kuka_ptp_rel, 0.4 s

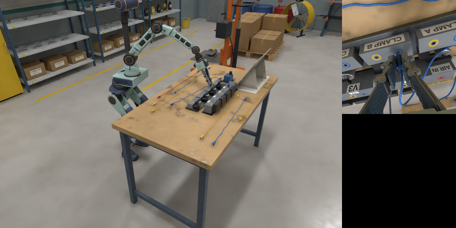R joints -17 39 -8 85 -14 29 32, 717 84 89, 49 -10 -87, 18 98 -1, 13. Torso joints 280. Base. Camera 1185 -1739 944, -35 77 -53, 92 40 -2

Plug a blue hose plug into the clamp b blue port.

PTP_REL {A1 -0.17, A2 0.95, A3 -0.23, A4 0.19, A5 -0.08, A6 -1.09, A7 0.37}
GRIP(0.2)
